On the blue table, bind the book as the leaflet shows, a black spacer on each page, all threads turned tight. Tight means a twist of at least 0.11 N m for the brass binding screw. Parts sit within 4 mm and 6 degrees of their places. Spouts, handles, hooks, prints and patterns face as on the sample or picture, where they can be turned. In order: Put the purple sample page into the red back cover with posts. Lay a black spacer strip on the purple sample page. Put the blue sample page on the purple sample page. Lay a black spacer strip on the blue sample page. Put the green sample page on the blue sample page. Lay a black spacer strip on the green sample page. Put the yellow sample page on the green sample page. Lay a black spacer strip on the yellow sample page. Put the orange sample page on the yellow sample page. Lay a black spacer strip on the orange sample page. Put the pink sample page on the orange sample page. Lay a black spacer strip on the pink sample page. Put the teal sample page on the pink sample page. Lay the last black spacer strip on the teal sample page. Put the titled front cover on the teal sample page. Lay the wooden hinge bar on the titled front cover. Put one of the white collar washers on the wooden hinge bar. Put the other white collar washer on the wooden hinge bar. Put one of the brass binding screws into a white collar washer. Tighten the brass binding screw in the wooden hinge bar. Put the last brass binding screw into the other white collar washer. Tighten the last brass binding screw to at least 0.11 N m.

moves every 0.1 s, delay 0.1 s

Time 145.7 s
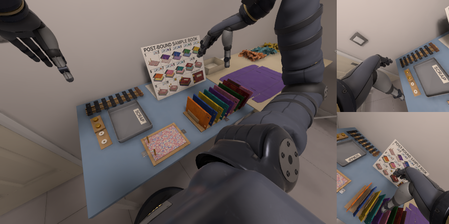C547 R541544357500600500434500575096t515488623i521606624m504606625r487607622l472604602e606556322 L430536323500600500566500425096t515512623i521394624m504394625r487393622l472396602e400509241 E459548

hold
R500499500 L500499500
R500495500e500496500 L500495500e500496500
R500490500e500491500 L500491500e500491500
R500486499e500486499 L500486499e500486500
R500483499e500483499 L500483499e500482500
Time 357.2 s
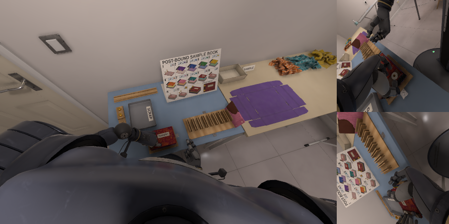C562 R528653284463497593537591518016t515532625i524562625m507563626r491540566l479539559e608612222 L476667283500600500400500508022t517479606i517427607m506457573r490459564l479461559e385602249 E513563

L500498500
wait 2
Lt500500501i500499502
Lt501505508i500493510m499500511
Lt502516516i501480516m498486534
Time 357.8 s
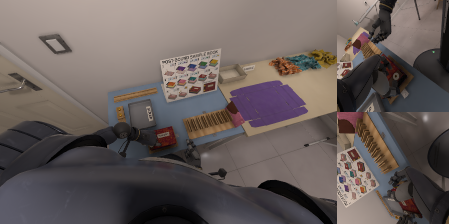C562 R528653284463497593537591518016t515532625i524562625m507563626r491540566l479539559e608612222 L476666283500600499400500508023t517479606i517427608m506456574r490459566l479461559e385602250 E513563

Lt500526515i504473513m499464546
Lt498525508i506478505m501443536
Lt498516501i506489500m502458515
Lt498506499m501475501
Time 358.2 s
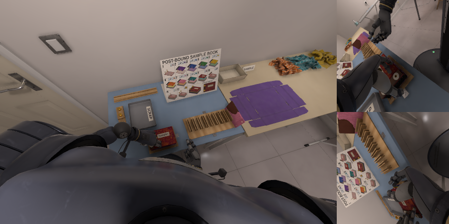C562 R528653284463497593537591518016t515532625i524562625m507563626r491540566l479539559e608612222 L476666283500600499400500508080t517504624i520398625m505421624r490459566l479461559e385602250 E513563

Lt499503499m500489499
Lm500493500
Lt500502500
hold
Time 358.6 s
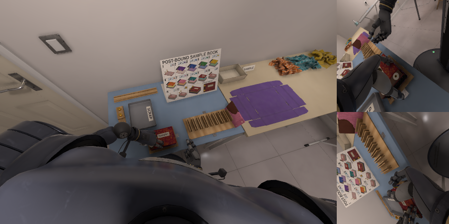C562 R528653284463497593537591518016t515532625i524562625m507563626r491540566l479539559e608612222 L476666283500600499400500508096t515511623i524394624m506394625r490459566l479461559e385602250 E513563

hold
L497494505498496502500t500492501i500506501m500503500
L494488511496491503500t500484501i500516501m500512500
L490487519493485504500t500485501i500515501m500512500
L485490526491479505500t500487500i500512500m500512500
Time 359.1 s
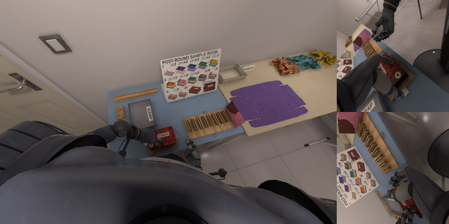C562 R528652284463497593537591518016t515532625i524562625m507563626r491540566l479539559e608612222 L475663285498600497400498501088t515504624i524403625m506398625r490459566l479461559e384601250 E513563

L480492533491476506500t499487500i500512500m500512500e500501503
L477494536491475506500t500486500i500512500m500512500e500501503
L473496538492474505500t500488500i500512500m500512500e499500504
L470497539494474505500t500497500i500505500m500512500
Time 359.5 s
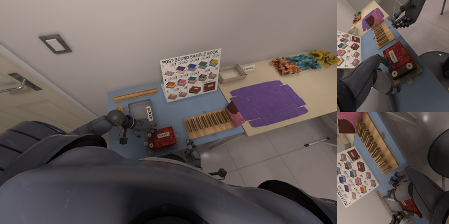C562 R528652284463497593537591518016t515532625i524562625m507563626r491540566l479539559e608612222 L467660297494598482406489469054t515486624i524420626m506415625r490459566l479461559e384601252 E513563

L469498538495474505500t500498500i500504500m500505500
L468499538496474505500t500498500m500505500
L467500535497474504500t500501500i500501500m500501500
L467501532499474504500t500494499i500504499m500505499l500499500
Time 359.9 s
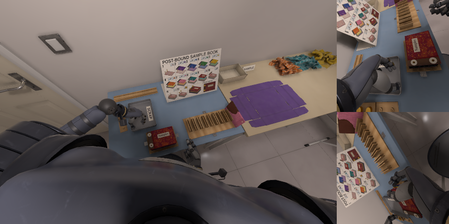C562 R528652284463497593537591518016t515532625i524562625m507563626r491540566l479539559e608612222 L453658313497596471426479437040t515481624i524427626m506425625r490459566l479461559e384600254 E513563

L467502529500473505500t500498500i500501500m500501500
L468502526500473505500t500494499i500503499m500503499
L470503522500474505500t500501500i500499500m500499500e508508493
L471504519501474505500e510510491
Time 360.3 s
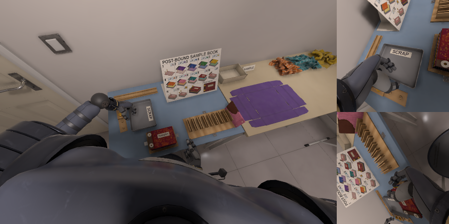C562 R528652284463497593538591518016t515532625i524562625m507563626r491540566l479539559e608612222 L439659326503595470458474413034t515477624i524429625m506428625r490459566l478461559e384601253 E513563

L473504515503473505500
L475505512503474505500
L477506509504474505500
L479506507504474506500
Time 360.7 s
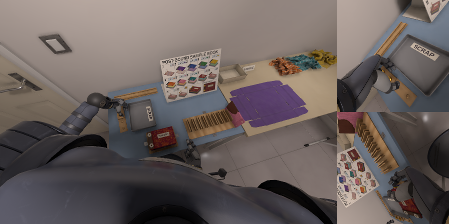C562 R528653284463497593538591518016t515532625i524562625m507563626r491540566l479539559e608612222 L428661333508596475496475403036t515479624i524428625m506427625r490459566l478461559e389606249 E513563

L482508504504474506500
L484508504505474506500
L487510501506474506500
L490510500506475506500
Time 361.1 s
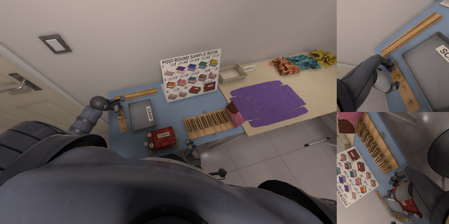C562 R528652284463497593538591518016t515532625i524562625m507563626r491540566l479539559e608612222 L419664336509598484536482408036t515479624i524428625m506427625r490459566l478461559e397613244 E513563

L494512499506475507500
L496512499506477507500
L498511499505481505500
L499509499504487504500
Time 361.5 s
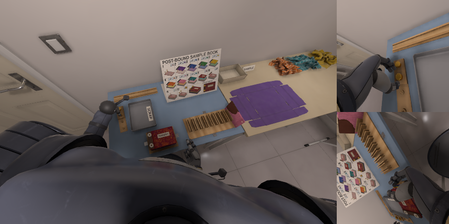C562 R528652284463497593537591518016t515532625i524562625m507563626r491540566l479539559e608612222 L415669336504600496568495427036t515479624i524428625m506427625r490459566l478461559e411621241 E513563

L501506499502493502500
L501502500501498501500
hold
L500500500
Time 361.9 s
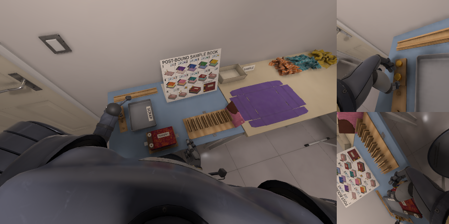C562 R528652284463497593537591518016t515532625i524562625m507563626r491540566l479539559e608612222 L415672336500600500577500436036t515479624i524428625m506427625r490459566l478461559e416623241 E513563

L500501500t500498500i500501500m500502500
L501505500t500495500i500502500
L502509501t500498500i500501500
L501512501t500494499i500502499m500503499r500500499
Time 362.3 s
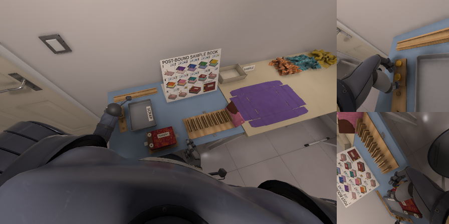C562 R528652284463497593537591518016t515532625i524562625m507563626r491540566l479539559e608612222 L415673336500600500576500436033t515477624i524429625m506429625r490459566l478461559e417623241 E513563

L501512500t500501500i500500501m500501500r500501500
L501507500i500500501m500500501
L500502500t500503501r500500501
Li500499500
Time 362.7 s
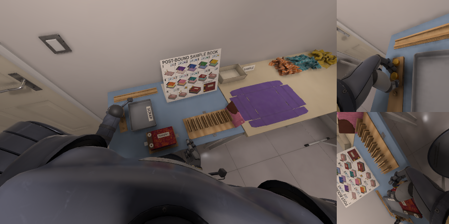C562 R528652284463497593537591518016t515532625i524562625m507563626r491540566l479539559e608612222 L416677337500600500576500436030t515475624i524431625m506430625r490460566l478461559e418624241 E513563

hold
Lt500496500i500504500m500504500
Lt500495500i500505500m500505500
Li500505500m500505500
Lt500495500i500505500m500505500
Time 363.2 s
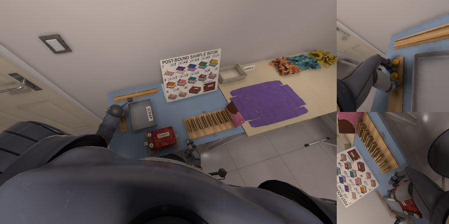C562 R528653284463497593537591518016t515532625i524562625m507563626r491540566l479539559e608612222 L416677337500600500576500436026t515475625i524433626m506433625r490460566l479460559e418624241 E513563

Lt500495500i500505500m500505500
Lt500495500i500506500m500505500
Lt500496499i500502499m500501499
Lt501492497i499502498m500503498r500500498l500500499
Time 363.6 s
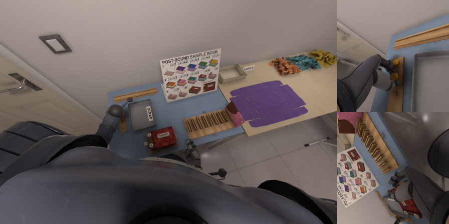C562 R528653284463497593537591518016t515532625i524562625m507563626r491540566l479539559e608612222 L416676337500600500576500436020t515473625i524438626m506438626r490460566l479460559e418624241 E513563

Lt501488496i499504498m500504497r500500497l501500497
Lm500504498r500500497
Lr500500497l501499497
Lr500500497
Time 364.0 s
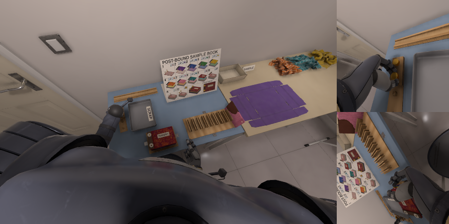C562 R528652284463497593537591518016t515532625i524562625m507563626r491540566l479539559e608612222 L416677337500600500576500436018t515471624i524438625m506438625r490460563l479460557e418624241 E513563

Lr500500497l500500498
Lr500500497l500500498
hold
Lt500490498r500499498l501501500
Lt500492498i499504499l501501500
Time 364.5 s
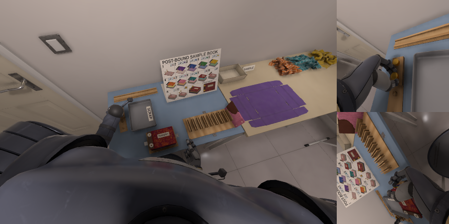C562 R528652284463497593537591518016t515532625i524562625m507563626r491540566l479539559e608612222 L416677337500600500576500436018t515471624i524438625m506438625r490460559l479460553e418624241 E513563

hold
Ll501501500
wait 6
L499496499
L500490499e495499500
L502486499e495499501
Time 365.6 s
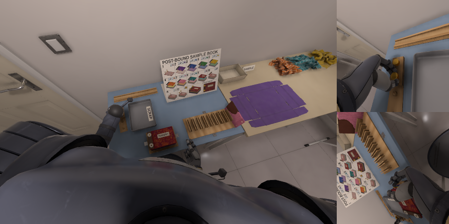C562 R528652284463497593537591518016t515532625i524562625m507563626r491540566l479539559e608612222 L416676336500600500576500436018t515471624i523438625m506438625r490459558l479461554e418624241 E513563

L506486497
L517488491500501500500
L529490484500502501500
L538492478500504501500
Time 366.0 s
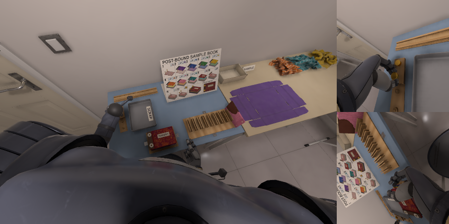C562 R528652284463497593538591518016t515532625i524562625m507563626r491540566l479539559e608612222 L419670335500600500576500435018t515471624i523438625m506438625r490459558l479461554e417623239 E513563

L542493474500505501500e513500480
L543494472500505501500e513499480
L543494472500504501500e506497485
R500500500 L542493472500504500500e501497489
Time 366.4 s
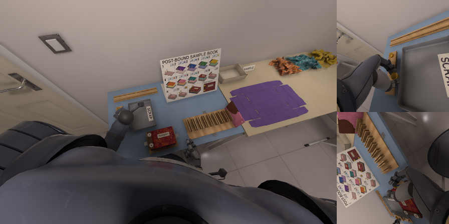C562 R528652284463497593537591518016t515532625i524562625m507563626r491540566l479539559e608612222 L436667324498600500572502430018t515471624i523438625m506438625r490459558l479461554e423624232 E513563

L541492471500504500500e503498489
L541491471500504500500e502499494
L541490470500503499500e505499494
L538490470499503499500e504500497
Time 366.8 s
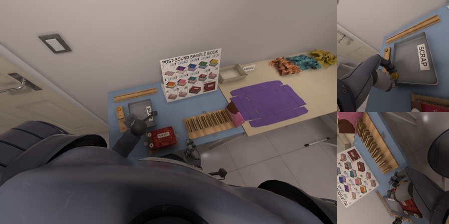C562 R528652284463497593537591518016t515532625i524562625m507563626r491540566l479539559e608612222 L454664312498600501568502426018t515471624i523438625m506438625r490459558l479461554e425623227 E513563

L535491471499503499500e503501500
L526494478499503499500e504501498
L518499484499502498500e505500495
L509501491e503499496
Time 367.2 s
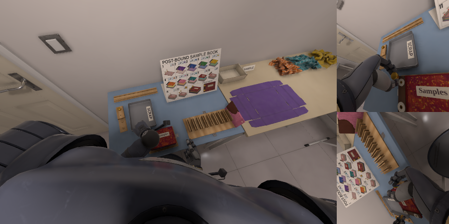C562 R528652284463497593537591518016t515532625i524562625m507563626r491540566l479539559e608612222 L469660300499600501564501424018t515471624i523438625m506438625r490459558l479461554e426623226 E513563

Le501499498
L500500500499501500500
hold
hold
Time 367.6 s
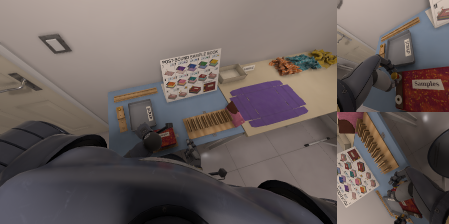C562 R528652284463497593537591518016t515532625i524562625m507563626r491540566l479539559e608612222 L471660298500600500564500423018t515471624i523438625m506438625r490459558l479461554e427623225 E513563

L501503501
L501506501500500499500
L501506501
L500505501
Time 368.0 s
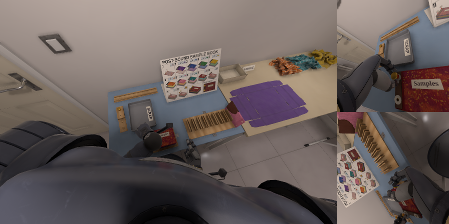C562 R528652284463497593537591518016t515532625i524562625m507563626r491540566l479539559e608612222 L472661298500600500563499423018t515471624i523438625m506438625r490459558l479461554e427623225 E513563

L500504500
L500503500
L500502500
L500502500500502500500
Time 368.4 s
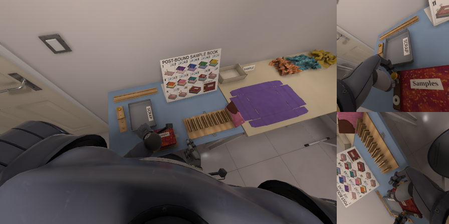C562 R528652284463497593537591518016t515532625i524562625m507563626r491540566l479539559e608612222 L472663298501600500563499423018t515471624i523438625m506438625r490459558l479461554e427623225 E513563

L500501501500515500500
L500500501500531500500
L500500500501543500500m500503499l500501501e436480523
L500501500500550499500
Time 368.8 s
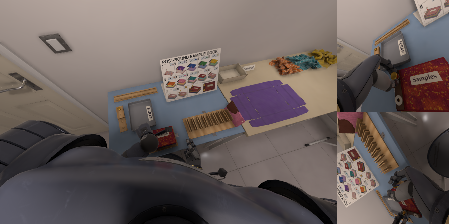C562 R528652284463497593537591518016t515532625i524562625m507563626r491540566l479539559e607612223 L472664298500600499544499410018t515472624i523439625m506438625r490459558l479461554e418620227 E513563

L500501499500554499500
L500500499500554500500e437457554
L501500498500554500500
L502501498499554499500
